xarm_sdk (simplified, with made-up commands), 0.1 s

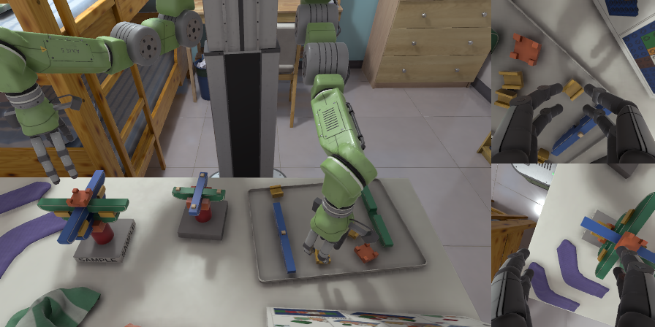R 448 -456 226, 0 0 -100, 92 39 0, 126, tips 18 -74 147, 18 74 147, -18 74 147, -18 -74 147. L 639 147 64, 0 0 -100, 67 -74 0, 31, tips 19 24 147, 18 -24 147, -18 -24 147, -18 24 147. Base. Camera 1000 -44 688, -73 3 -69, 6 100 -3
right.set_servo_cartesian([447.6, -455.6, 226.2, 179.9, -0.3, 112.7])
right.set_gripper_position(850)
right.move_thumb(18.4, -73.8, 146.7)
right.move_index(18.4, 73.7, 146.7)
right.move_middle(-18.4, 73.7, 146.7)
right.move_ring(-18.4, -73.7, 146.7)
left.set_servo_cartesian([639.4, 147.4, 63.9, 180.0, 0.3, 42.2])
left.set_gripper_position(211)
left.move_thumb(18.6, 23.6, 146.7)
left.move_index(18.4, -23.7, 146.8)
left.move_middle(-18.4, -23.8, 146.5)
left.move_ring(-18.4, 24.0, 147.0)
base.move(0.0, 0.0, 0.0)

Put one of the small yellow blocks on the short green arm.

right.set_servo_cartesian([447.9, -455.3, 226.2, 179.9, -0.2, 112.7])
right.move_index(18.4, 73.6, 146.7)
right.move_middle(-18.4, 73.6, 146.7)
left.set_servo_cartesian([638.7, 147.6, 56.0, 180.0, 0.2, 42.2])
left.set_gripper_position(216)
left.move_thumb(18.7, 23.8, 146.8)
left.move_index(18.4, -23.6, 147.0)
left.move_middle(-18.4, -23.4, 146.9)
left.move_ring(-18.4, 23.5, 146.8)
